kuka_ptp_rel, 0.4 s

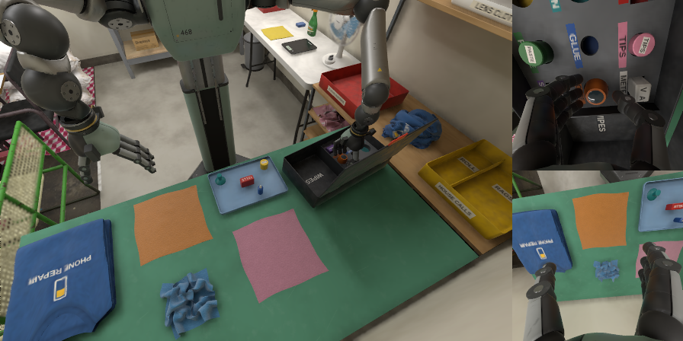R joints 135 46 -137 106 -71 25 52, 515 -324 356, 0 0 -100, 0 100 0, 126, tips 0 -75 145, 23 74 147, 0 74 147, -23 74 147. L joints 90 55 -126 83 -56 5 -63, 508 440 74, -3 0 -100, 100 -3 -3, 45, tips 0 32 145, 23 -30 146, 0 -31 146, -23 -30 146. Torso joints 830. Base. Camera 955 -128 820, -55 21 -81, 35 94 0

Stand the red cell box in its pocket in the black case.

L: PTP_REL {A1 6.85, A2 3.28, A3 2.08, A4 6.87, A5 -7.72, A6 -0.40, A7 2.13}
L: GRIP(40.1)
L: SET_thumb({thumb_x 0.0, thumb_y -2.5, thumb_z -0.5})
L: SET_index({index_x 0.0, index_y 1.4, index_z 0.1})
L: SET_middle({middle_x 0.0, middle_y 1.5, middle_z 0.4})
L: SET_ring({ring_x 0.0, ring_y 1.9, ring_z 0.1})
